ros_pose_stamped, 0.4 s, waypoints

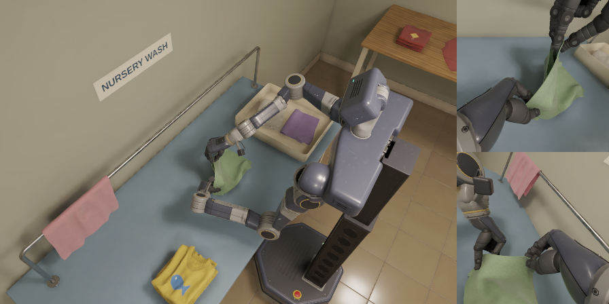R 550 124 988, 13 11 -99, 75 64 17, 0, tips 15 38 126, 25 50 126, 6 53 127, -10 43 56, -22 42 51. L 487 177 865, -34 -67 -66, -94 24 24, 0, tips 14 -36 125, 24 -49 125, 7 -50 126, -10 -40 60, -21 -40 54. Base. Camera 3 851 2218, 33 -52 -79, -82 -57 3
right_pose: {position: {x: 0.5497, y: 0.1243, z: 0.9880}, orientation: {x: 0.420, y: 0.903, z: 0.078, w: 0.036}}
right_gripper: {position: 0.0000}
right_thumb: {thumb_x: 0.0146, thumb_y: 0.0377, thumb_z: 0.1255}
right_index: {index_x: 0.0249, index_y: 0.0503, index_z: 0.1256}
right_middle: {middle_x: 0.0062, middle_y: 0.0526, middle_z: 0.1269}
right_ring: {ring_x: -0.0101, ring_y: 0.0430, ring_z: 0.0558}
right_little: {little_x: -0.0218, little_y: 0.0418, little_z: 0.0508}
left_pose: {position: {x: 0.4873, y: 0.1772, z: 0.8646}, orientation: {x: 0.595, y: -0.691, z: 0.156, w: 0.381}}
left_gripper: {position: 0.0000}
left_thumb: {thumb_x: 0.0143, thumb_y: -0.0363, thumb_z: 0.1252}
left_index: {index_x: 0.0242, index_y: -0.0488, index_z: 0.1253}
left_middle: {middle_x: 0.0068, middle_y: -0.0500, middle_z: 0.1262}
left_ring: {ring_x: -0.0096, ring_y: -0.0398, ring_z: 0.0600}
left_little: {little_x: -0.0211, little_y: -0.0397, little_z: 0.0542}
base: {forward: 0.0000, left: 0.0000, turn_left: 0.000}

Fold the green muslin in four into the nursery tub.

right_pose: {position: {x: 0.5499, y: 0.1244, z: 0.9882}, orientation: {x: 0.420, y: 0.903, z: 0.078, w: 0.036}}
right_thumb: {thumb_x: 0.0163, thumb_y: 0.0576, thumb_z: 0.1179}
right_index: {index_x: 0.0219, index_y: 0.0420, index_z: 0.1222}
right_middle: {middle_x: 0.0055, middle_y: 0.0424, middle_z: 0.1209}
right_ring: {ring_x: -0.0107, ring_y: 0.0426, ring_z: 0.0563}
right_little: {little_x: -0.0211, little_y: 0.0409, little_z: 0.0516}
left_pose: {position: {x: 0.4900, y: 0.1777, z: 0.8604}, orientation: {x: 0.594, y: -0.691, z: 0.156, w: 0.380}}
left_thumb: {thumb_x: 0.0165, thumb_y: -0.0553, thumb_z: 0.1183}
left_index: {index_x: 0.0209, index_y: -0.0396, index_z: 0.1215}
left_middle: {middle_x: 0.0057, middle_y: -0.0409, middle_z: 0.1220}
left_ring: {ring_x: -0.0095, ring_y: -0.0408, ring_z: 0.0571}
left_little: {little_x: -0.0211, little_y: -0.0407, little_z: 0.0522}
base: {forward: -0.0001, left: 0.0000, turn_left: 0.000}
